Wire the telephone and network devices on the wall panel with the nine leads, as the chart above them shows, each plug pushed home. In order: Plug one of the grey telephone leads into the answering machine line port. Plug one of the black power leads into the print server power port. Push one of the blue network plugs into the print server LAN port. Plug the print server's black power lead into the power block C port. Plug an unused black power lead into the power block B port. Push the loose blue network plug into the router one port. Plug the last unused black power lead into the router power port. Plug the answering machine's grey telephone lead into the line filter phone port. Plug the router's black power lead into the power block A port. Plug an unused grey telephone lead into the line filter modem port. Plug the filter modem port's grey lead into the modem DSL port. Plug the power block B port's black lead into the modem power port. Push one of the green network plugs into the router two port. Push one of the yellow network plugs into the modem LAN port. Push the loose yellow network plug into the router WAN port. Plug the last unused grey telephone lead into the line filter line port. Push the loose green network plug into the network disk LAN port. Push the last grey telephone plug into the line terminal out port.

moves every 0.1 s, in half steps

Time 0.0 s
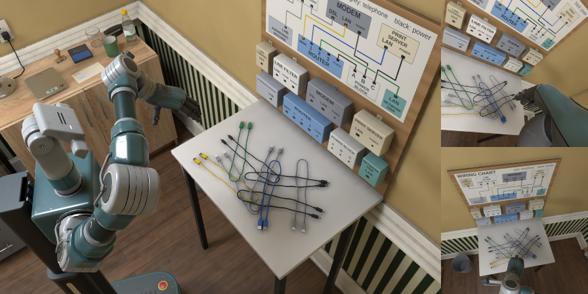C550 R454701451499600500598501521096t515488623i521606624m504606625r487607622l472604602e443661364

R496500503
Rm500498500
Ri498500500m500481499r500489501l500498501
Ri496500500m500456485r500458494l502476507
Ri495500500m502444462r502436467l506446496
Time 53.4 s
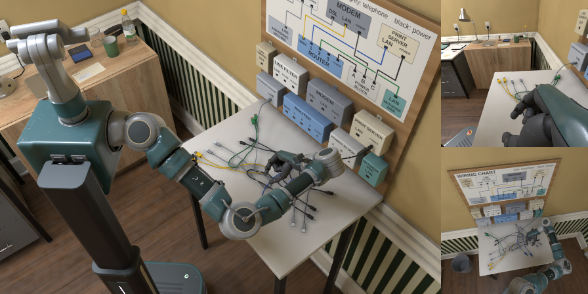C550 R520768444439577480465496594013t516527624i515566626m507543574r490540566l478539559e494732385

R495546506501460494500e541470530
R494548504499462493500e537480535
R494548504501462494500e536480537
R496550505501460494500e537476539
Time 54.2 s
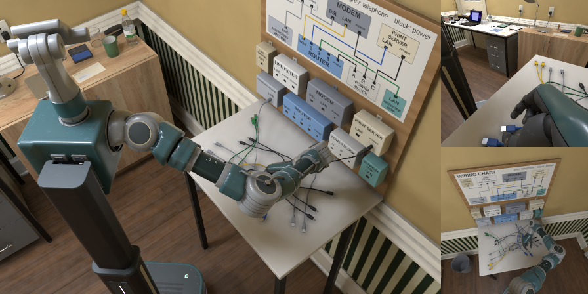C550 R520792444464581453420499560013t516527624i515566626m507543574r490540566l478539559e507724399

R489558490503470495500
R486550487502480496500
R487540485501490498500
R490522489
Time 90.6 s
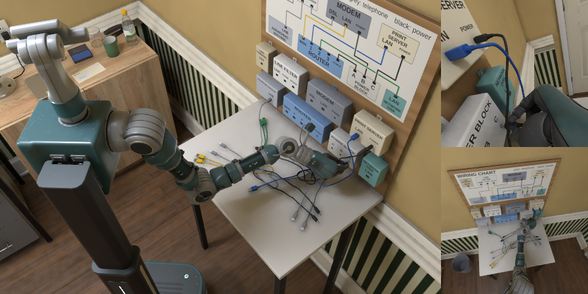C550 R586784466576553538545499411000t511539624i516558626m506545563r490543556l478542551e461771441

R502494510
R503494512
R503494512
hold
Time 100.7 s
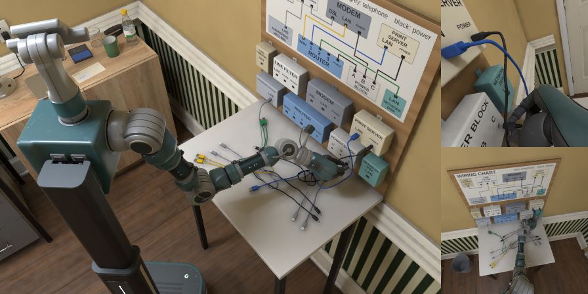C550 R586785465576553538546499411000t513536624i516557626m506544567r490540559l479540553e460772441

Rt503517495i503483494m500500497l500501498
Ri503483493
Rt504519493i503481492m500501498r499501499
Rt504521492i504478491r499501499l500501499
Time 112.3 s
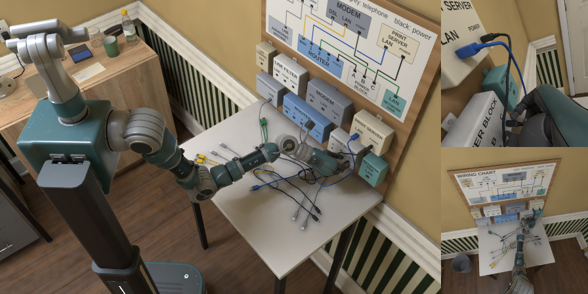C550 R587784468576553538546499411010t516529624i515565625m507544571r490541564l479539559e462771442

R499500497t500499500i500499500r500500502
Rt499499500m499500502
R498498495i500499500m499500502
Rt499500500
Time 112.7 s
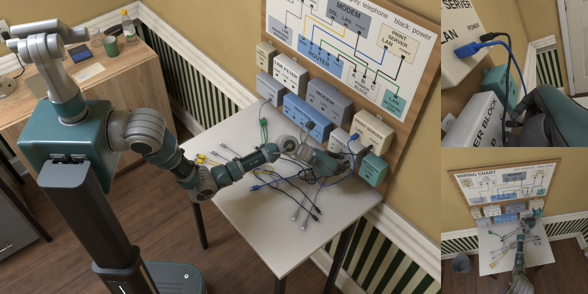C550 R587784468576553538546499411011t516528624i515564625m506543573r490541566l479539559e462771442

R491494491m500500501
R473488487t499501500
R457474480497498501500r500499500
R447456473492494503500t500501500e470512461
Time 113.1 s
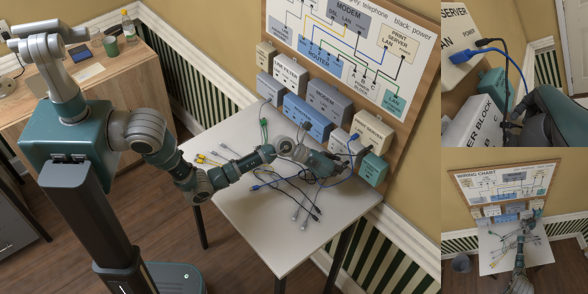C550 R584783466575553538546499411010t515528624i515564625m506543574r490541566l479539559e458772440

R452434471487488505500t500501500e486508449
R465412477481482509500e514498447
R482400487475476510500t500504500i500496500e541488451
R494398495475472510500t500504500e562480454
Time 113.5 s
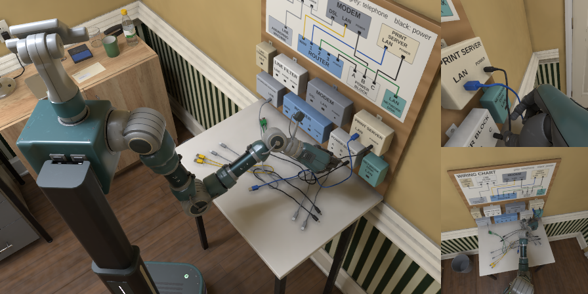C550 R575765461568562539556490418008t515530624i515564625m506543574r490540566l479539559e459773430

R496406500475470510500t500504500i500495500e568476459
R491412509477470511500t500504500i500495500e568472468
R484422519478470509500t500504500i500495500e565468475
R475432530480470510500t500504500i500495500e557468483
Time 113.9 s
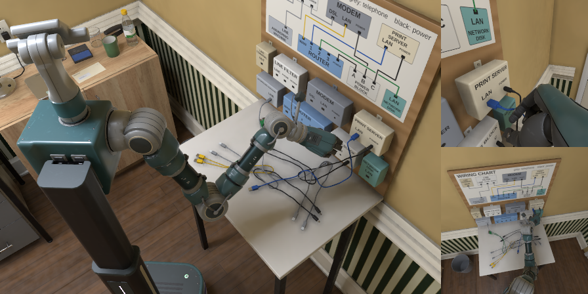C550 R573748463554574541573482434000t515535624i516558626m506543574r490540566l479539559e472767423

R469446538481468511500t500504500i501495500e550472488
R463456545484466510500t500504500i501495500e545474494
R462468548484466510500t500504500i501496500e537478496
R459476549484466510500t500504500
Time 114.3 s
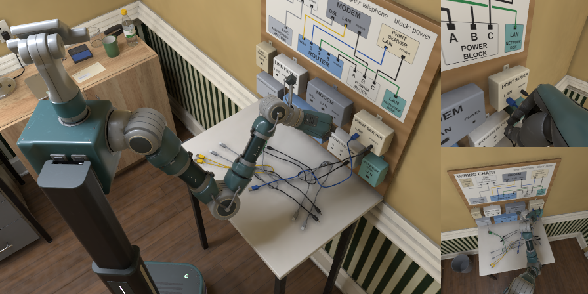C550 R566739472539583541588481456000t515539624i517553626m506543574r490540566l479539559e481762421

R459486549486466511500t501505499i501493498
R459490549489464510500t502516494i503482493m500500498r500501498l500501498
R459494549490464511500t502520491i503478490m500500497r500500497l501500497
R459498549493464510500t501510496i502490496m500500497r500500497l501501497
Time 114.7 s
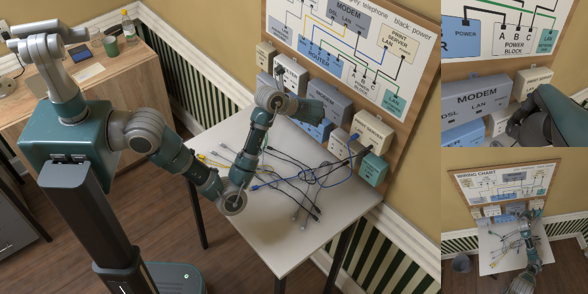C550 R557737482522589541597485481000t515541624i517550625m506543572r490540564l479539558e486758422

R462504548495464511500t501503499i501498499m500500497r500500497l501501497
R463510546495464511500i500497499m500500497r500500497l500500498
R463518546497464512500i500497499m500500497l500500498e506494501
R462526544499462511500r500501498l500500499
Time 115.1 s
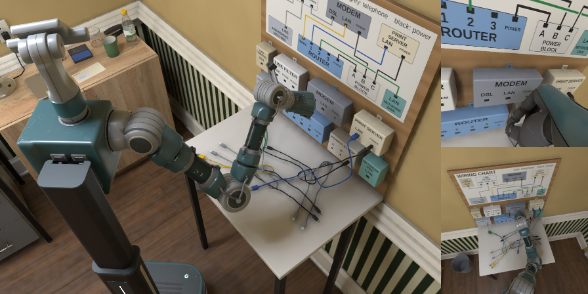C550 R550739491506591540600492504000t515540624i517552626m506543569r490540561l479540555e488757423

R466532539502462510500
R470542535502464510500r500501500
R475550530504464511500l500500501
R480558524504464511500
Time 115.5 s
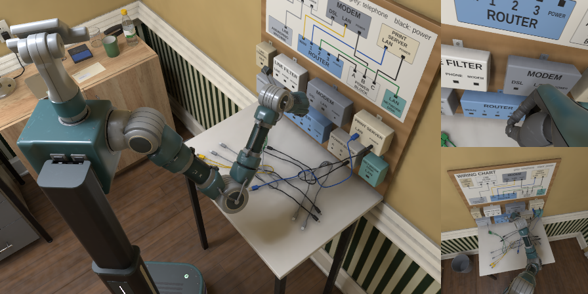C550 R542749501486591540594500533000t515540624i517552626m506543568r490541560l479540554e486759423

R485564517506464511500t500504498
R490568511508464511500
R495572506510466511500
R498576504513466510500t501503499
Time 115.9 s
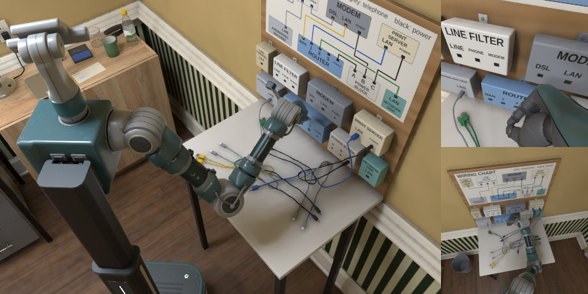C550 R539761503470588538584505554000t514540624i517552626m506543568r490541560l478540555e482761421

R500580500513466510500i501497499
R500584500515466511500
R500590500515468511500
R497596501517468510500
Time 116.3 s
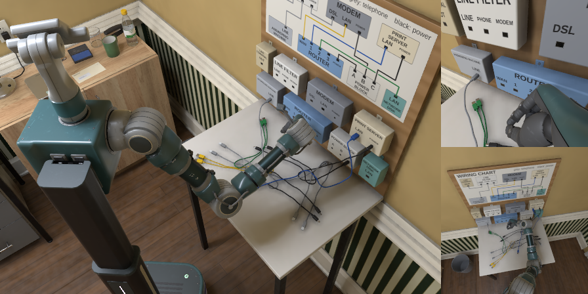C550 R539781504452580536566506575000t515540624i517551626m506543568r490541560l478540555e482761422

R494596504517472510500
R489590506514478509500
R483572508509484504500
R478550509506492501500
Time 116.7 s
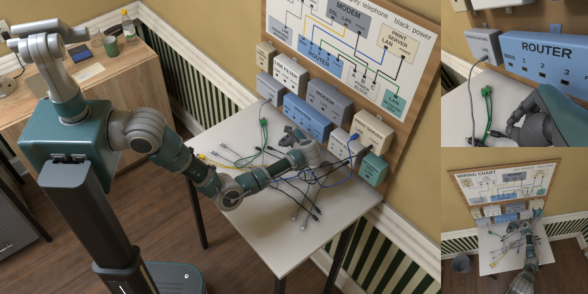C550 R537799505440572535552501586000t515540624i517551626m506543568r490541560l478540555e483761428

R481528509
R489512504500500500500
R496502500
hold
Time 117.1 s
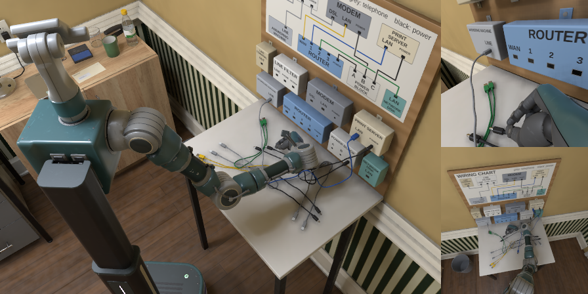C550 R535803507440572535551500586000t515540624i517551626m506543568r490541560l478540555e481762429

hold
Rt500502499i500499499m500500501
Rt500496500i499505501m500500503r500500502l500500502
Rt500489500i498513501m500500506l500499504
Rt500488500i498514500
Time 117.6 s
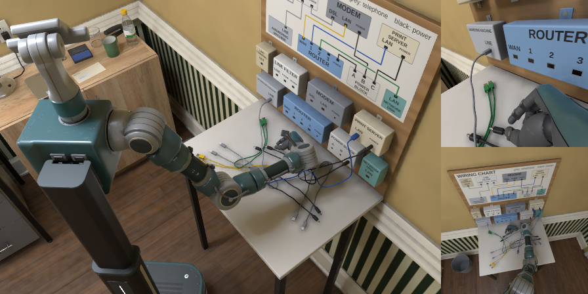C550 R535803506440572535551500586000t515537624i517556626m506543571r490541562l478540557e481762429

Rr500500502
Rt500496500l501500501
Rr500500502
Rr500500502
R490498502t500501500
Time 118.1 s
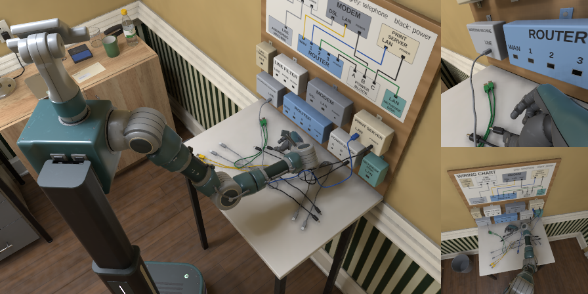C550 R535803506440572535551500586012t515528624i515566626m506543574r490541564l479539559e481762429

R476498509r500499501
R468504511501498498500
R471514511501496498500
R480522506
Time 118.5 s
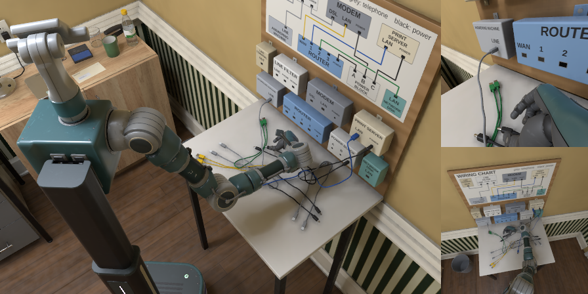C550 R530805509440572534549500587011t515529624i515566626m506543574r491540566l479539559e478764429

R490524502
R496520500
R498514499
R496510498
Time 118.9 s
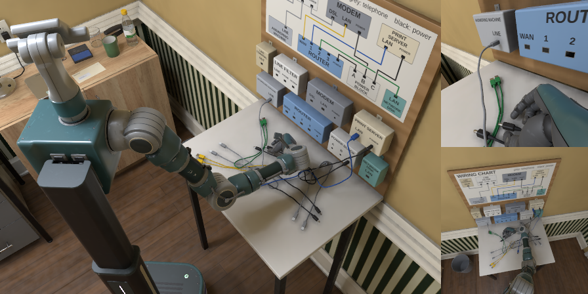C550 R529809509440572534549500587011t515529624i515566626m506543574r491540566l479539559e477765430

R496508498
R496506498
Rt500501501i499499500
Ri500499500
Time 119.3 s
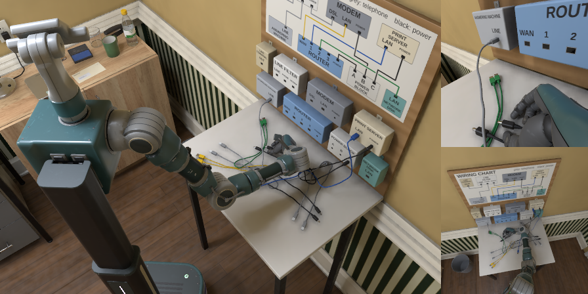C550 R529810509440572534549500587011t515529624i515566626m506543574r491540566l479539559e477764430

Ri500499500
hold
hold
R496500498503500499500
R496500498506500496500t499503500i500497500
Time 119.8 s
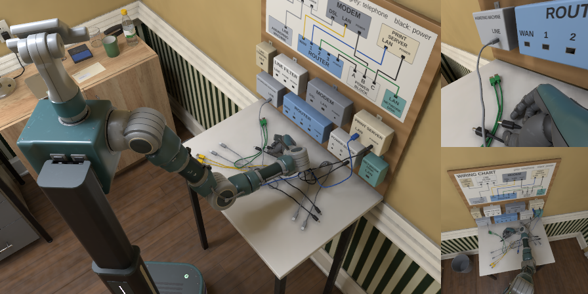C550 R529810509440572535549499587010t516530625i515565626m506543574r491540566l479539559e477765430

Rt499506500i500495500
Ri500494500
Rt499506500i501494500
Rt499506500i501494500
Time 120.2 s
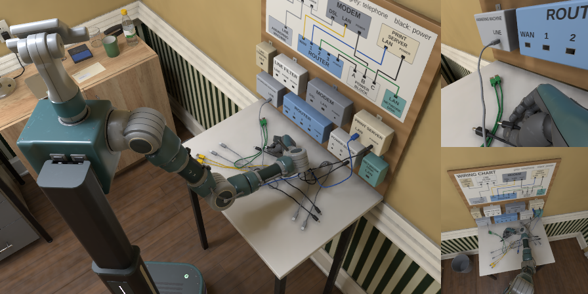C550 R529810509441572536549497587002t517535625i516560626m506543574r491540566l479539559e477765430

Rt499506500i501494500
Rt499505498i501495498
Rt500513495i502487495m500500498r500500498l500500498
Rt500521491i503480491m500500497r500500497
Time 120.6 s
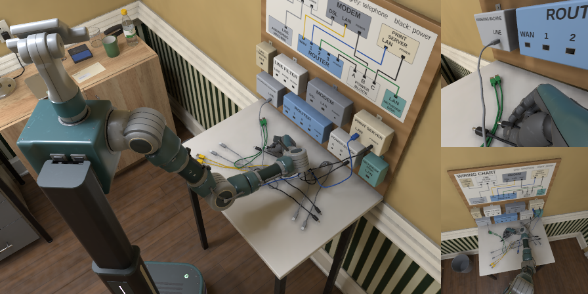C550 R529810509441572536549497587000t517536625i516557626m506544573r491540565l479539558e477765430

Rt500522491i503479491m500500497l501500497
Rt500516494i503485494m500500497r500500497
R498500499t499509497i501491497m500500497r500500497l501501497
R498502499i498490496m500500497
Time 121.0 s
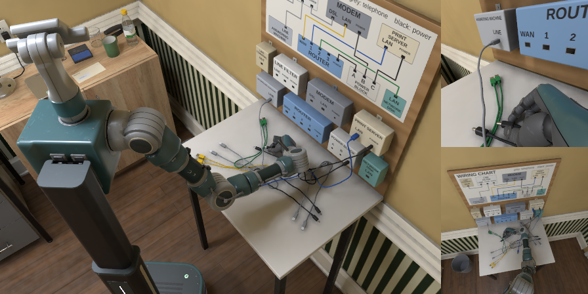C550 R529810509441572536549497587000t517537625i517558626m506544569r491540561l480540555e477765430

R498494499t499510497i500489496m500500497r499500497l500500498
R496486498t500512496i502486495m500500497l500500498
R497470496t500511496i502488496m500500497r500501497l500500498
R500458496t501509497i502490497m500500497r500501498
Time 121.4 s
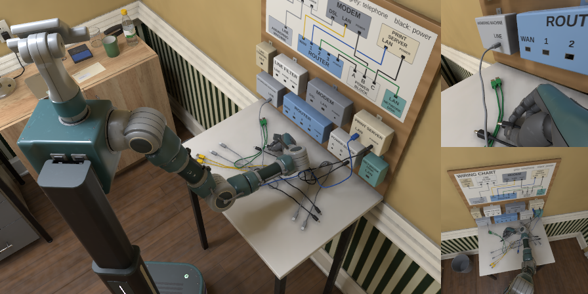C550 R529808509441572536549497587000t516537625i516558626m506544566r490540558l479540553e477765429

R503442493501502498500m500500497l500501498
R506428487500504500500m500501498r499501499
R510412478500514500500
R516402470500524500500e490504469
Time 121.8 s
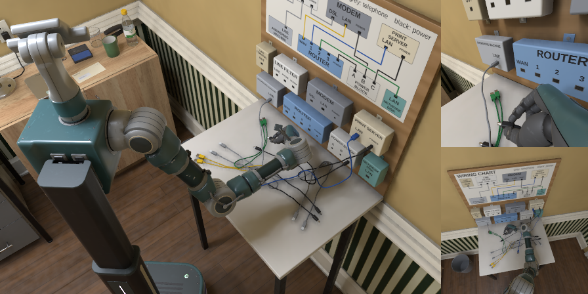C550 R531794507443572539553497585000t516537625i516558626m506545563r490541557l479541551e477765425

R517400464500534500500r500502499l500501500e483508470
R517404464500538500500t501512496i501488495
R518410466500538500500t502514495i502486494
R517418468499536502500t502516494i502484494
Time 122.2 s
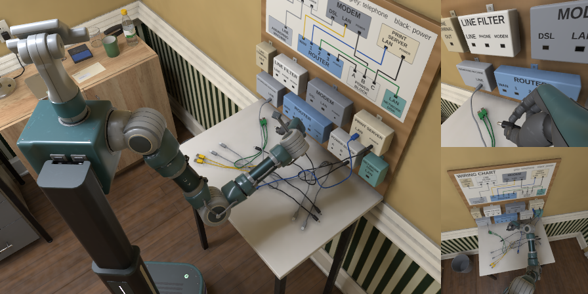C550 R535774500455573552573497568000t516537624i516558625m506545563r490543556l478542551e473766418

R516424470499538502500t502518493i503482493
R514428471499538502500t502520492i503481492
R514432471500538500500t502520492i504479491
R516434470500538500500
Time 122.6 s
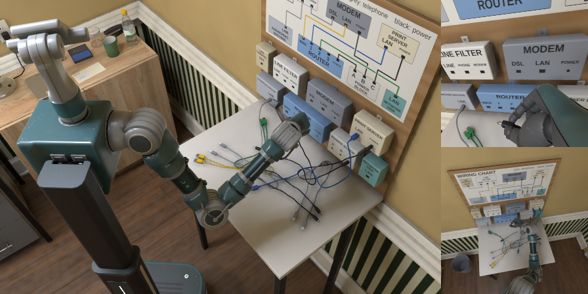C550 R540759495470573562589498545000t516538624i516558625m506545563r490543556l478542551e471767416

R518438466500538500500
R519440465499538502500
R522446464499538502500
R522450462500538500500
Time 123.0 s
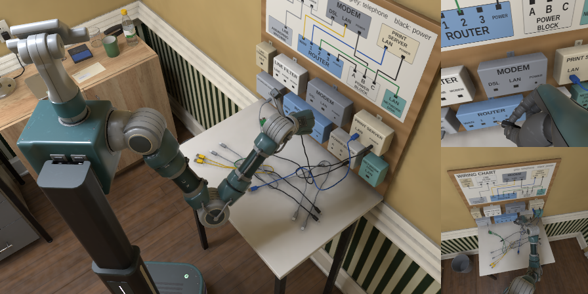C550 R546745487490573568599498516000t516538624i516558625m506545563r490543556l478542551e473766417

R524456458500538500500t502518493i503481492m500500499
R528462456497538501500t502519493i503480492
R532472451497538501500t502520492i504479491
R534484447500538500500t502518493i504481492
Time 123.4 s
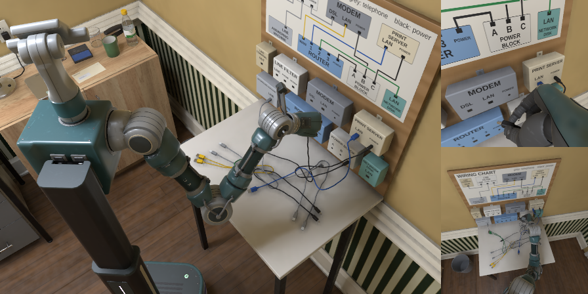C550 R553738477509573567599499488000t516537624i516558625m506545562r490543556l478542551e475765418

R535498448500538500500t502516494i503483493
R537512449499538502500t502518493i503481492
R537530455499538502500t501513496i500486495
R532546464500538500500t501509497i501491497
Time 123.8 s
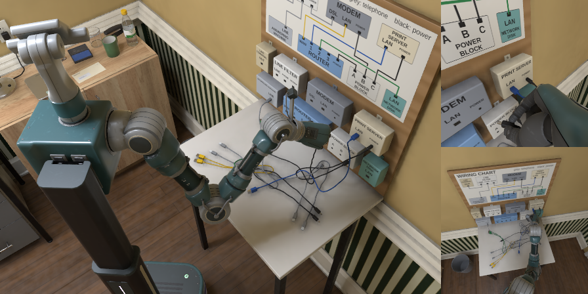C550 R561741468524573563594500465000t516537624i516558625m506545562r490543556l478542551e474766420

R526560477498538499500t502511496i502488496
R521570488497538501500t502514495i503486495
R518578500499538502500t502516495i503484494
R514586507500540500500t501518494i503482493
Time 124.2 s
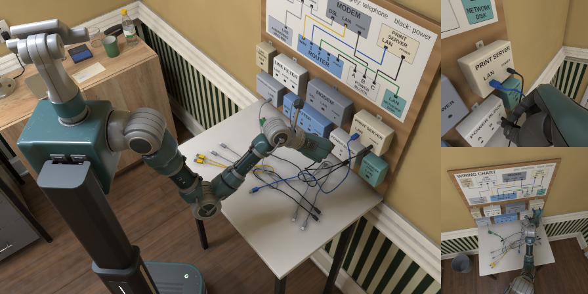C550 R568757464542574553578500438000t517537624i517558626m506545562r490543556l478542551e466770426

R513594510500540500500t502519492i503480491e459514549
R511598514500538500500t502520492i503479491e466510548
R513592515500532500500i501478490
R515580516498524499500
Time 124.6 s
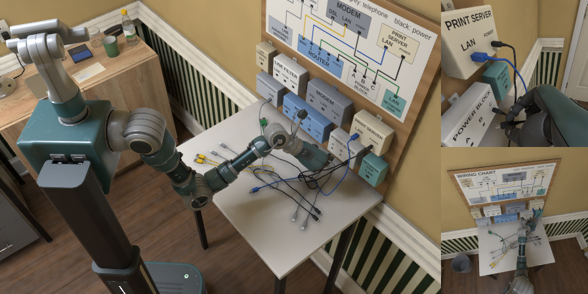C550 R571775466553574542562500422000t515538624i523557626m506545562r490543556l478542551e458773436

R519556516498514499500t505517493i497480491
R520536514500506500500t506516494i497482492
R519518511t507514495i498484493
R515508509t504509497i499491496
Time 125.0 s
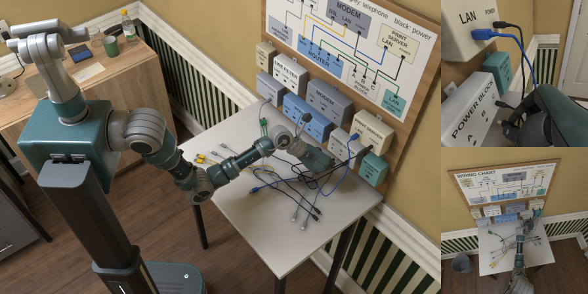C550 R576784470555574538557500418000t520537624i516557625m506545562r490543556l478542551e459772441

R508500506i501492497
R502498501t499510497
R498498499t498509497
hold
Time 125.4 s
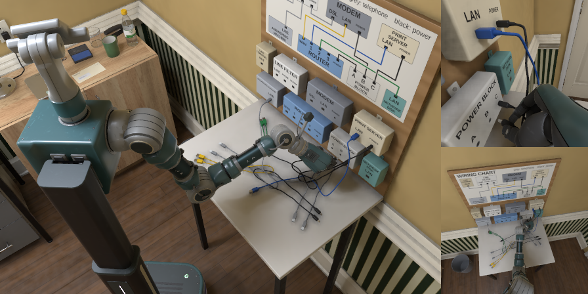C550 R577785471555574538557500418000t520537624i516558625m506545562r490543556l478542551e460771442

hold
hold
hold
hold
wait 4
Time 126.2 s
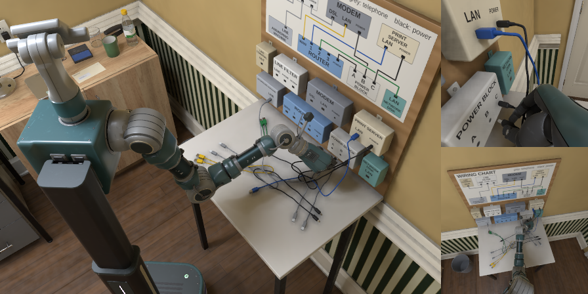C550 R577784471555574538557500418000t519537624i516558625m506545562r490543556l478542551e460771442

R501498498501490498500t498509497i502490497
R504498497502478496500
R507498494503474495500
R507498494504474495500t499510497i502489496e513498449
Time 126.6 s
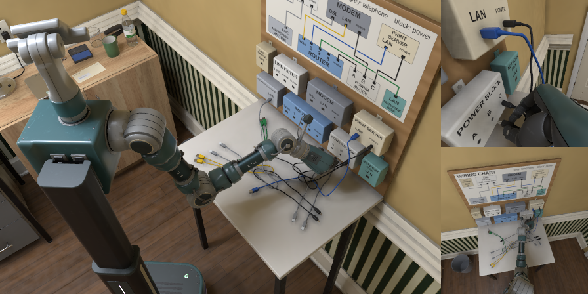C550 R578785471552573545567499425000t518537624i516558625m506545562r490543556l478542551e461772437

R504498500t498510497i501490497e514496465
R504498502500494500500t498511496i501489496e511496485
R501500503500498500500t499510497i501490497e508498502
hold
